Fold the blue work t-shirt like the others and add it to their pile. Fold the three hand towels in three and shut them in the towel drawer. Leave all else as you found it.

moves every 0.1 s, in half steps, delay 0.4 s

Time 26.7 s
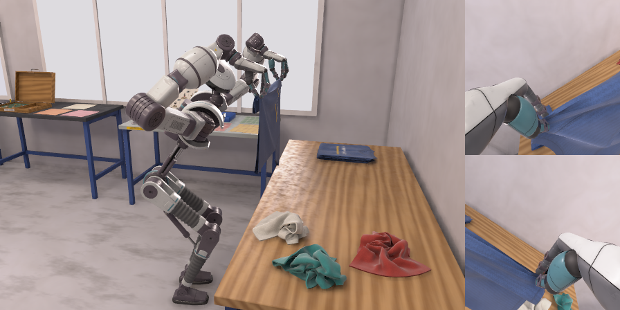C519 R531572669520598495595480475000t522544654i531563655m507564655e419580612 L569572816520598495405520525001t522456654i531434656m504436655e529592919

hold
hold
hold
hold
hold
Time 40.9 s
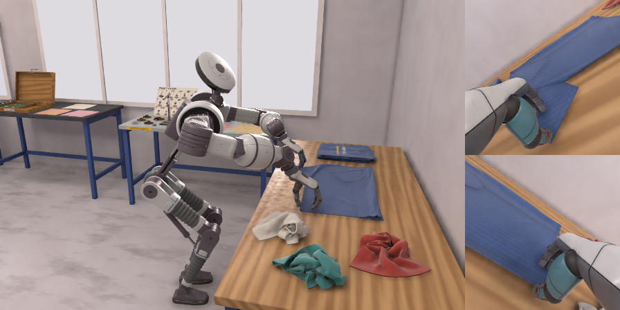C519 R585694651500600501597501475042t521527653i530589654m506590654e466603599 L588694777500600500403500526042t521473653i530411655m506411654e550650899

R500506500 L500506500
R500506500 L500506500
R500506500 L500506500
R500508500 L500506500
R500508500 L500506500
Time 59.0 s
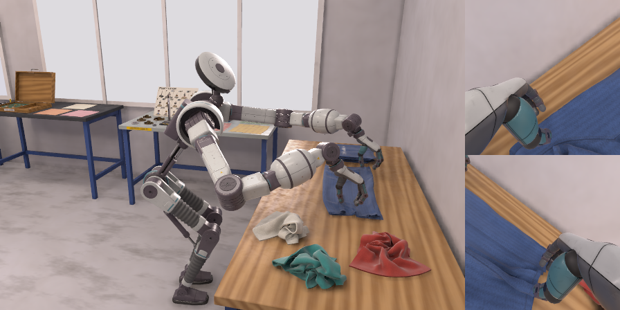C519 R629680638500600500599500489042t522527653i530590655m506589655e499662612 L686679747500600500408500539042t521473653i530411654m506410654e580635837

R468462498502482501500e475470482 L475466464499518502500
R474470499502484501500 L477472469500516500500
R478478499502488501500 L482482478500512500500
R485486499502492501500 L487486485499508502500
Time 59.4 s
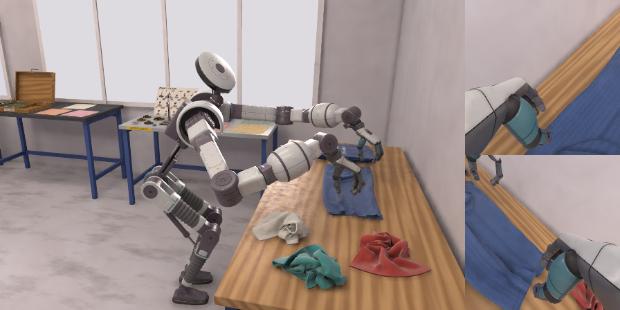C519 R623669638501600500600499508042t522527653i530590655m506589655e494656608 L681668739500600500417500556042t521473653i530411654m506410654e580632835

R492494498 L494494493
hold
hold
hold
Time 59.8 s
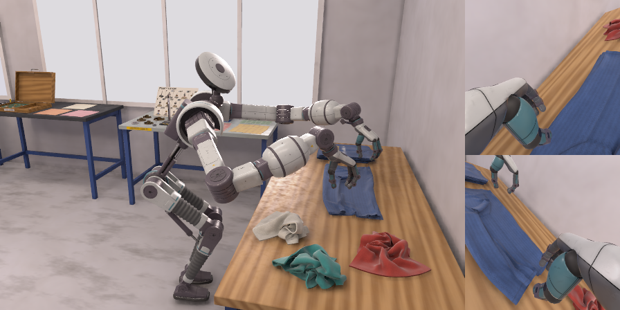C519 R618663638501600500598499517042t522527653i530590655m506589655e490652606 L677663734500600500423500564042t521473653i530411654m506410654e581630833

B502501495
B507505483
B514509468
B520512454
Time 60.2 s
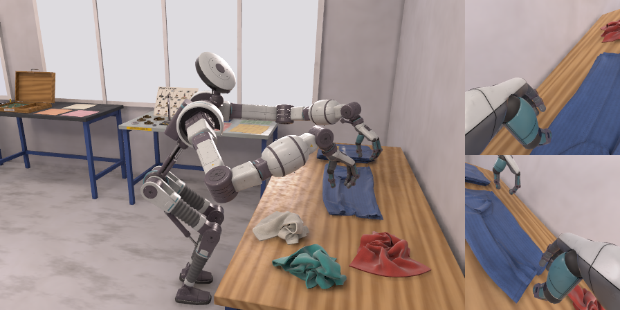C519 R618663638501600500598499518042t522527653i530590655m506589655e490652605 L677663733500600500423500564042t521473653i530411654m506410654e581630833

B525515443
B529517435
B531518430
B532518429
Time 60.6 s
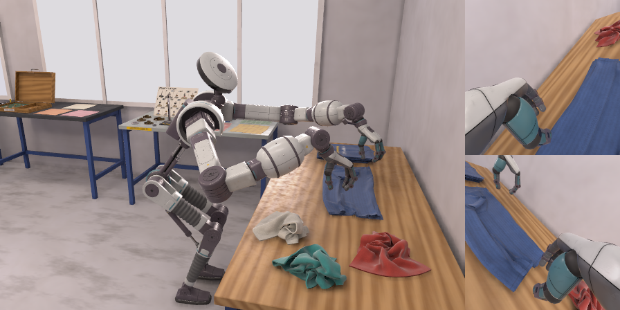C519 R610663626501600500600499509042t522527653i530590655m506589655e481652605 L678663716500600499429500571042t521473653i530411654m506410654e591630823

B530518431
B528517437
B524514446
B518511457
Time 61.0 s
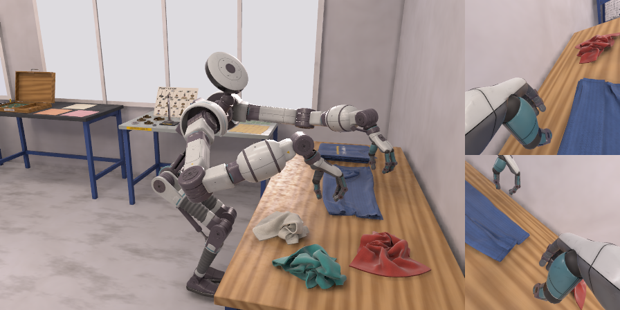C519 R590663600501600500599499488042t522527653i530590655m506589655e459652606 L675663674500600500445500584042t521473653i530411654m506410654e613630797

B512507470
B506504486
hold
hold
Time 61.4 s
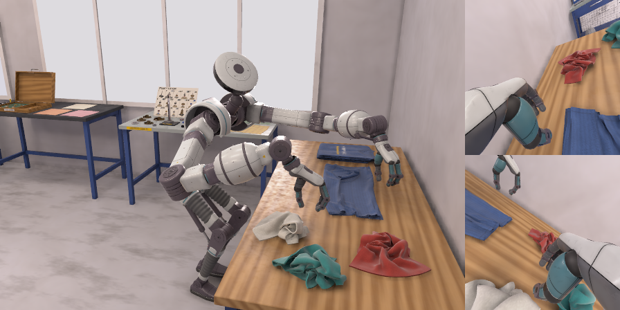C519 R571663583501600500596499471042t522527653i530590655m506589655e442652611 L667663641500600500460500592042t521473653i530411654m506410654e625630773

hold
hold
hold
hold
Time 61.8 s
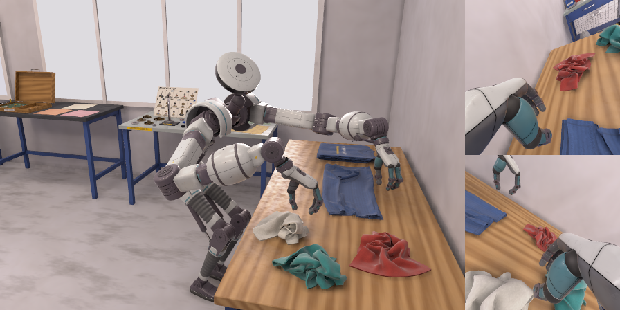C519 R568663581501600500595499469042t522527653i530590655m506589655e440652612 L665663637500600500462500593042t521473653i530411654m506410654e627630770

hold
R505500509500496500500t500499500 L500500500500502500500t500502500i500498500m500499500
R510500516500490500500t500496500i500504500m500504500 L498500499500504500500t500504500i500496500m500496500
R515500525500484500500 L497500501500506500500
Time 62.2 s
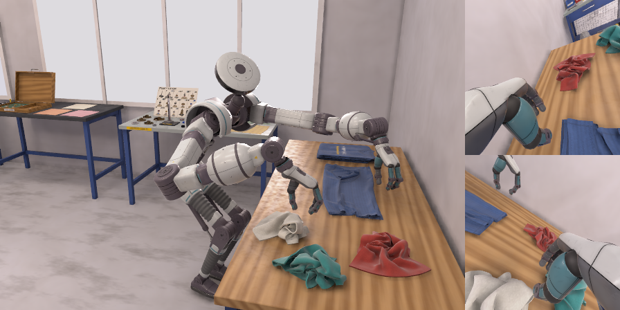C519 R567663580501600500595499469042t522527653i530590655m506589655e440652612 L664663637500600500462500593042t521473653i530411654m506410654e627630770

R520500532500480500500 L497502501500508500500
R527500541500474500500 L496502500500510500500
R531500548500470500500 L494504499500512500500
R532502550500470500500 L494504499500514500500
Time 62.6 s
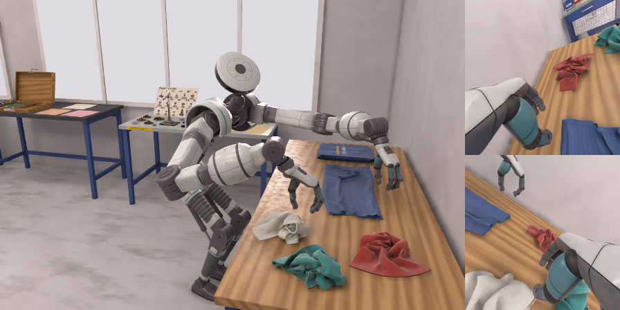C519 R569663583501600500597499474047t521525653i530592655m506592655e441652612 L664663637500600500464500593047t521476653i530408654m506408654e627630770

R532502550500468500500 L494506499500514500500
R533500548502468501500 L494506499500514500500
R533500548502468501500 L494506499500512500500
R533502547500468500500 L496506498500512500500
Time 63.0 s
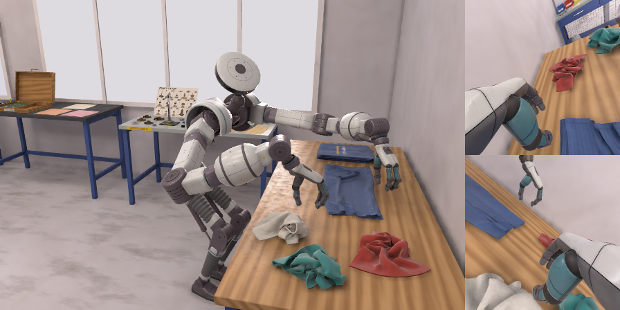C519 R576663593501600500600499497050t521523653i530593655m506593655e450657612 L663664637500600500473500596050t521477653i530407654m506407654e627631770

R532502546500470500500 L496506498500514500500
R532502546502470501500 L494508499500514500500
R532502546502468501500 L494508499500512500500
R532502544500468500500 L496508500499512502500
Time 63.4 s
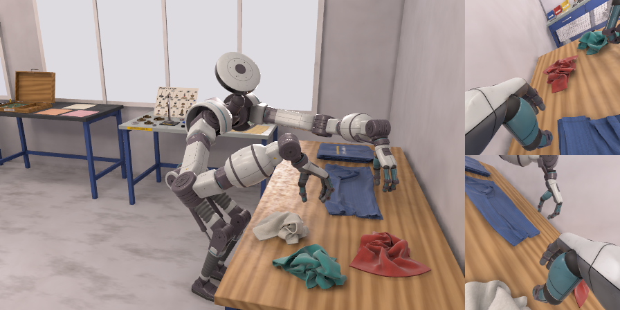C519 R582663603500600500598500518050t521523653i530593655m506593655e457660612 L662665637500600500482500598050t521477653i530407654m506407654e626632769

R531502543500468500500 L495508497499512502500
R532502544500468500500 L495510497500512500500
R532504544500470500500 L492510498500514500500
R532508544502470501500 L494512499500512500500
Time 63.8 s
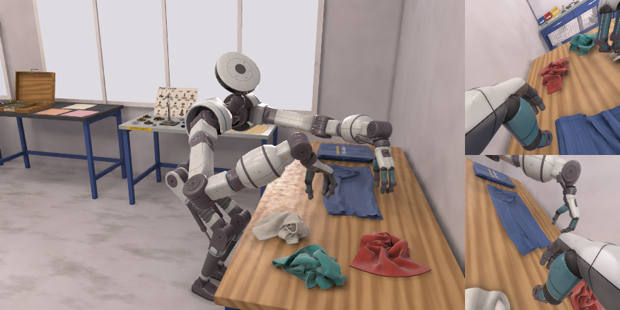C519 R590664614500600500590500544050t521523653i530593655m506593655e472664613 L660667637500600500493500600050t521477653i530407654m506407654e626634768

R534510545500468500500 L495514497500512500500
R534516545500468500500 L493516497500512500500
R534520545500468500500 L493518497500512500500
R535524543500470500500 L495522497500510500500
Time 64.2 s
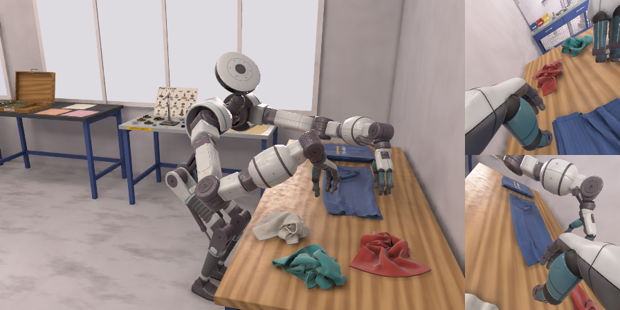C519 R597665623500600500577500564050t521523653i530593655m506593655e484666615 L659669636500600500503500600050t521477653i530407654m506407654e625636766

R534526540500470500500 L494524495500510500500
R531530537500468500500 L493528497502512501500e493506488
R527534532500468500500 L493530497502512501500e493504490
R522540528500472500500 L495532497500510500500
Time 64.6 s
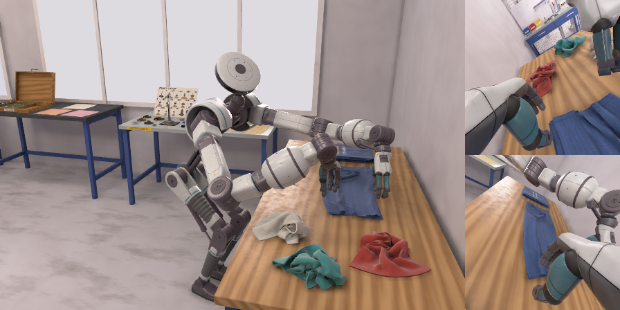C519 R605669633500600500559500581050t521523653i530594655m506593655e496668619 L658673636500600499512501599050t521477653i530407654m506407654e623638764

R520542523500476500500 L495534497500510500500
R515546516500482500500 L496538498500508500500
R512548512500488500500 L496540498
R507548508499492502500 L496540498500502500500
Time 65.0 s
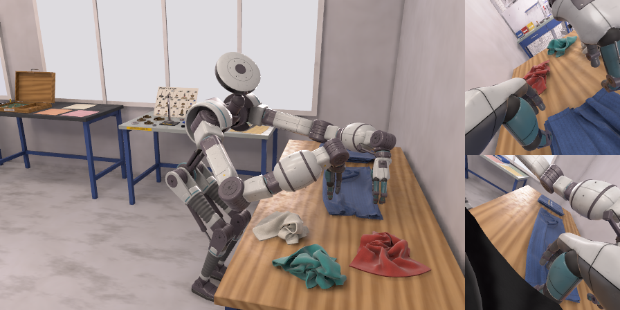C519 R611677640500600500539500592050t521523653i530594655m506593655e506670623 L656680635500600500521500598050t521477653i530407654m506407654e622640762

R506542507500494500500 L496534498500502500500
R503532504500496500500e496506503 L498526499500502500500
R502522501500496500500 L498520499
R502512501 L498510499
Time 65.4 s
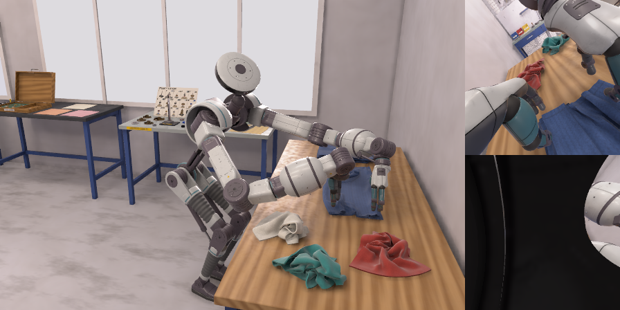C519 R614687643500600500528500596050t521523653i530594655m506593655e509673626 L655688634500600500525500597050t521477653i530407654m506407654e620644761

L499504502
hold
hold
hold
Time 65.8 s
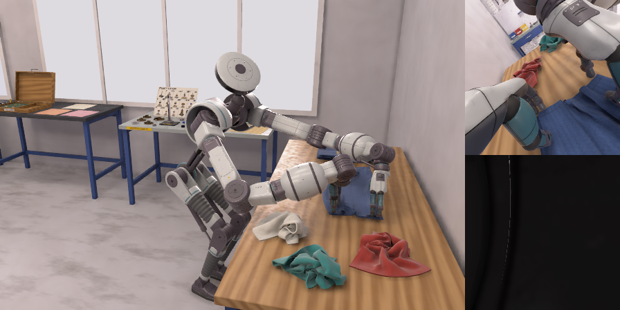C519 R614692644500600500526500597050t521523653i530594655m506593655e509674627 L655692634500600500526500597050t521477653i530407654m506407654e620646760

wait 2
R500502500 L500502500
R500504500 L500504500
R500506500 L500508500
R500508500 L501508498
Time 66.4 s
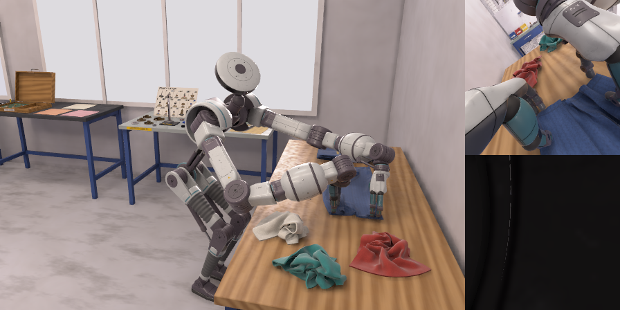C519 R614693644500600500526500597050t521523653i530594655m506593655e509675627 L655693634500600500525500597050t521477653i530407654m506407654e620647761

R500508500 L501506498
R500506500 L500504500
R500506500 L499506502
R500506500 L500508500
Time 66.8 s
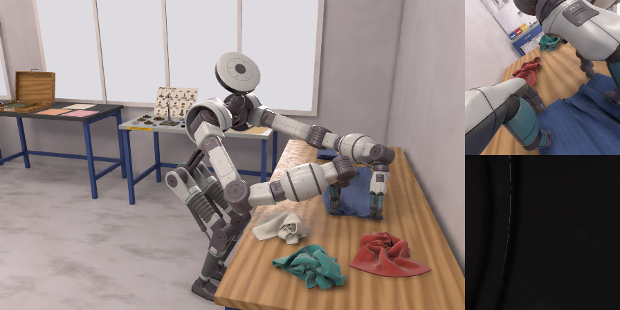C519 R614694644500600500526500597050t521523653i530594655m506593655e509675627 L655694634500600500525500597050t521477653i530407654m506407654e619647761

R500506500
R498508499 L500504500
L500504500t501500501
L502506501
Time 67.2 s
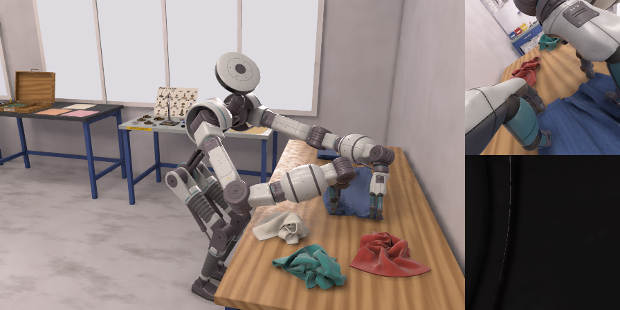C519 R614695644500600500526500597050t521523653i530593655m506593655e508676627 L655695634500600500525500597050t521477653i530407654m506407654e619648760

hold
Ri500499500 L501508498
R500508500 L501508498t501501500
hold
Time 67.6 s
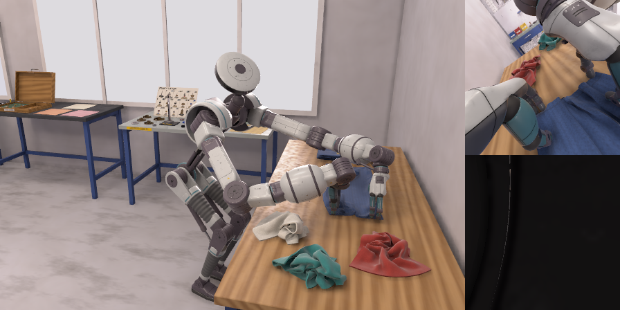C519 R614695644500600500526500597050t521523653i530593655m506593654e508676627 L655695634500600500526500597050t521477653i530407654m506407654e619648760

hold
Rt500502500i500498500m500499500 Lt501498500i500501500m500502500
Rt500505500i500495500m500496500 Lt500494500i500504500m500505500
Rt500505500m500496500 L502508501
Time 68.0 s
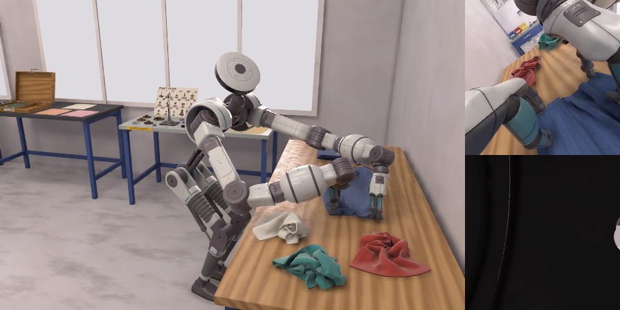C519 R614696644500600501526499597050t521523653i530593655m506593654e508676627 L655695634500600500526500597050t521477653i530407654m506407654e619648760

Rt500505500i500495500m500496501 Li500504500m500505500
Rt500504500i500495500m500496501 Lt501494499i500504500m500505500
Rt500504500i500495500m500496500 Li500504500m500505500
R502508496t500504500i500494500m500495500 Lt501495500i500504500m500505500
Rt500504500i500494500m500495500 L501508498t500496500i500504500m500505500
Rt500505500i500494500m500495500 Lt500496500i500504500m500505500
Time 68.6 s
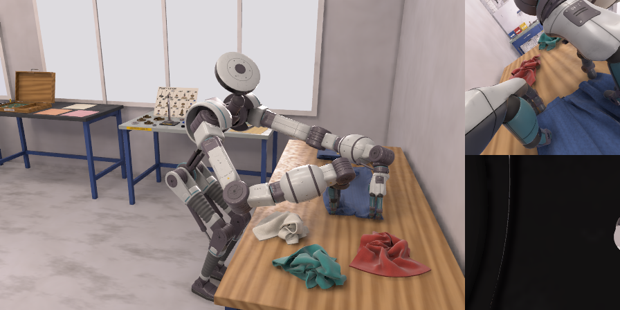C519 R614695644500600501526499597040t522528653i529588655m506589654e508676627 L655695635500600501525499597042t521474654i530412654m506413654e619648760

Rt500505499i500493499m500495500 Lt500494500i500504500m500505500
Rt500505499i500493499m500495500 Li500504500m500505500
Rt500504500i500493499m500496500 Lt501494500i500504500m500505500
Ri500495500m500496500 L501510498t501493500i500504500m500505500
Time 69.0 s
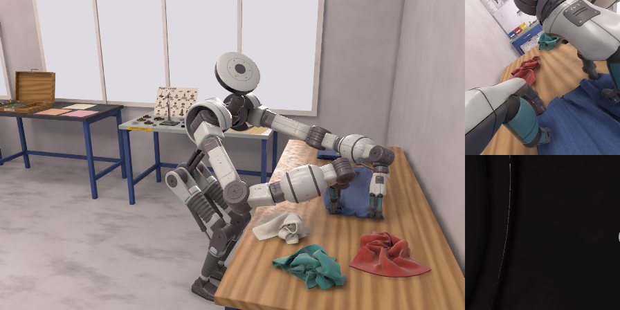C519 R614695644500600501526499597030t522532653i529583655m506583654e508676627 L655695635500600501525499597033t521471653i530417654m506419655e619648760

Rt500503500i500495500m500496500 Lt501493500i500504500m500505500
Rt500505500i500494500m500496501 Lt501498500i500504501m500505500
R500510496t500505500i500493500m500496501 Lt501499499i500504500m500506500
Rt500505500i500493499m500495500 L502508496i500506500m500506500
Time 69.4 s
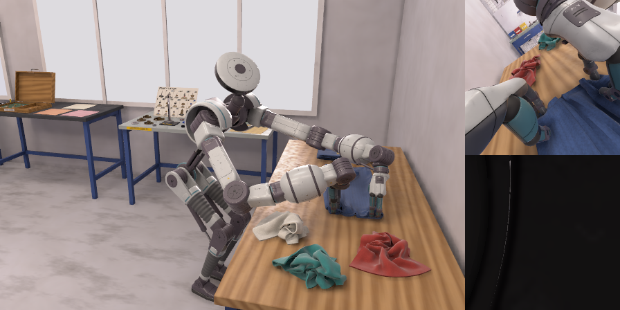C519 R614696644500600501526499597020t522537653i530577655m506578654e508676627 L655695635500600501525499597023t521467654i530422654m506425655e619648760

Rt500506500i500497499m500494500 Li500507500m500506500
R501508498t500507500m500494500 L501508498i500506500m500506499
R501508498t500508499m500495500 Li500507499m500506499
Rt500509499m500494500 L502510501i500507499
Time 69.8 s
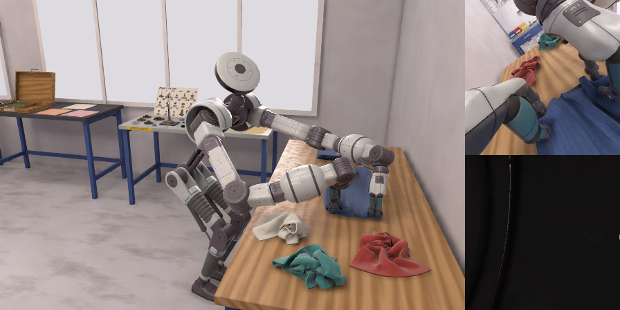C519 R614695644500600500526499597012t522540654i530572656m506573655e508676627 L655695635500600500525500597016t521465653i530427655m506432655e619648760

Rt500504499i500498500m500499500 Lt501497500m500501499
Rt502516495i500489497m501495497 Lt502484497i500508497m501505498
R500508496t503529489i499481493m501490495 Lt503471492i499515493m501510495
Rt505538483i499476489m501486493 Lt505463486i499521489m501513493
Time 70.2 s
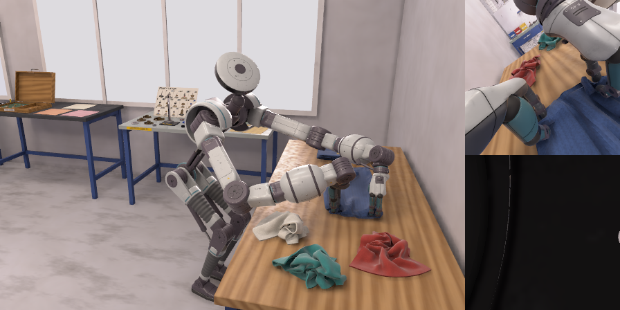C519 R614695644500600500526500597005t521544654i530571655m505568655e508676627 L655695634500600500526500597010t521466653i530434655m505437655e619648760

L501508498t504465486
R501508498 Li500521490
Lt504466487
L501508498i499522490
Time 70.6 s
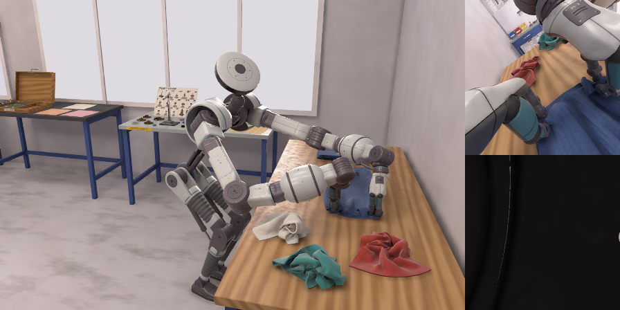C519 R614695644500600500526500597001t521547654i529569655m506568655e508676627 L655695635500600500525500597001t521461653i529439654m505439655e619648760

Lt504465486i499523489
Li499523489
L501510498
R501510498
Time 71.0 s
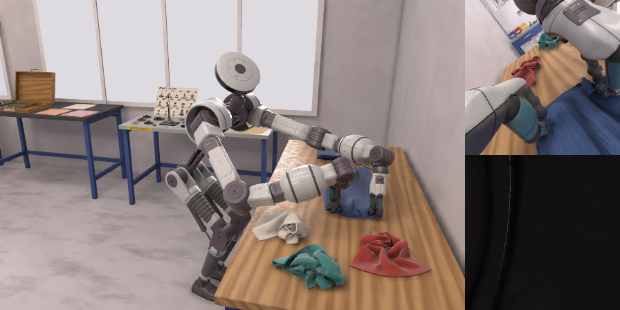C519 R614695644500600500526500597001t521547654i530568655m505568655e508676627 L655695635500600500525500597000t521460653i529439654m503440654e619648760

Lt504464486
R501508498
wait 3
L503508499
hold
hold
L500510500
hold
hold
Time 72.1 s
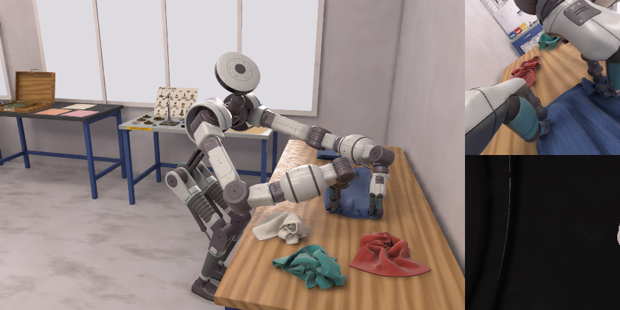C519 R614695644500600500526500597001t521547654i530568655m505568655e508676627 L655695634500600500525500597000t521459653i530439654m503440654e619648760

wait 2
R501502498 L503502499
R501494498 L502496501
R502486501 L502486501
R502476505 L503476504
R501464507 L502464505
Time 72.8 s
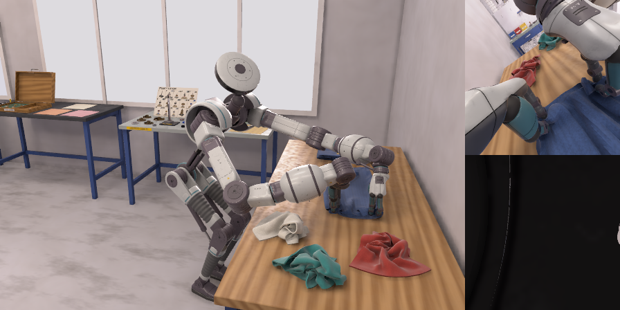C519 R614695644500600500526500597001t521547654i530568655m505568655e508676627 L655695635500600500526500597000t521459653i530439654m503440654e619648760

R501458507 L503460508
R504454511 L504454511500502500500
R504450515499500502500e510466487 L504450515
R502448519e505454480 L503446517
